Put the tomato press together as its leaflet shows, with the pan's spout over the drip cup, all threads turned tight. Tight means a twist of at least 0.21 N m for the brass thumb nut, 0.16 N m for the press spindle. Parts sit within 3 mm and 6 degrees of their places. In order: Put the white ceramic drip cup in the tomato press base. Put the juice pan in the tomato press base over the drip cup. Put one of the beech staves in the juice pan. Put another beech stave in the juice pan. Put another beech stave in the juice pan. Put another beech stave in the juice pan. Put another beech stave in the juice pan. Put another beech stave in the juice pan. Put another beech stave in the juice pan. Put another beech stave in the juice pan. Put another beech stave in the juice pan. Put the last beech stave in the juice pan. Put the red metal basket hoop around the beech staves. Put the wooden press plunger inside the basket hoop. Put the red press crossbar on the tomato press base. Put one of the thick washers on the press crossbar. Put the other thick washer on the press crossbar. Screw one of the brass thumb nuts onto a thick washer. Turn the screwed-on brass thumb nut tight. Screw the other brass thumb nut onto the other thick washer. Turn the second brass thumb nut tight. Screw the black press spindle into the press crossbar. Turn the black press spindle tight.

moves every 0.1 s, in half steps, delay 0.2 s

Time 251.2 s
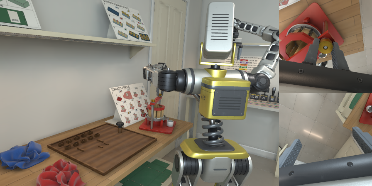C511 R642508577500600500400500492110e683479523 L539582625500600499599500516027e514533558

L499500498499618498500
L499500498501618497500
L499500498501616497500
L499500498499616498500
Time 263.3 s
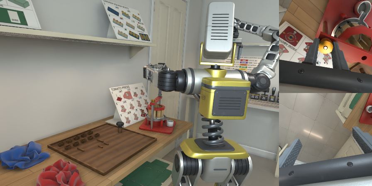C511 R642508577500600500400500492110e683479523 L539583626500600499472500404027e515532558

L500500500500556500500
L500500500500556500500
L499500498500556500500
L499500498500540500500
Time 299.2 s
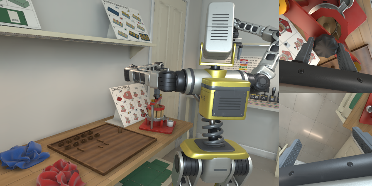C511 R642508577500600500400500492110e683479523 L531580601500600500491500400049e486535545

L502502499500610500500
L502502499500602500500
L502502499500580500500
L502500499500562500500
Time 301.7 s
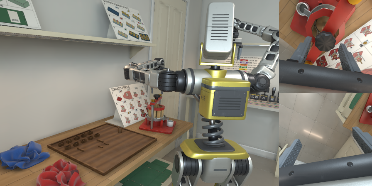C511 R642508577500600500400500492110e683479523 L531567596500600501400500499059e485529543

L503476384e452488447
L502494382e454502446
L502512394e461506451
L503526419
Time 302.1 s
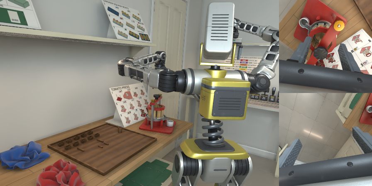C511 R642508577500600500400500492110e683479523 L531562576500600501400500499059e474526532

L503534454
L500530481
L500516496
hold
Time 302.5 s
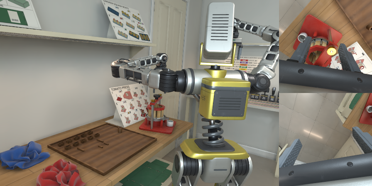C511 R642508577500600500400500492110e683479523 L531568561500600501400500499059e470528526

L502500499
hold
L500500500
hold
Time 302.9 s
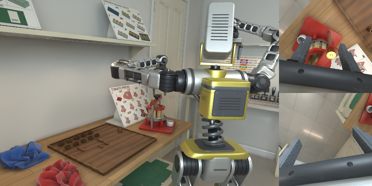C511 R642508577500600500400500492110e683479523 L531568561500600500400500499059e470528526

hold
hold
hold
hold
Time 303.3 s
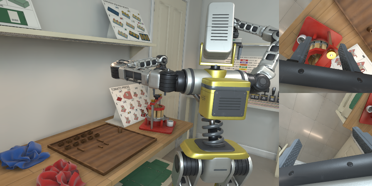C511 R642508577500600500400500492110e683479523 L531568561500600500400500499059e470528526

hold
hold
hold
hold
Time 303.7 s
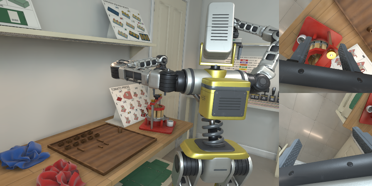C511 R642508577500600500400500492110e683479523 L531568561500600500400500499059e470528526

done
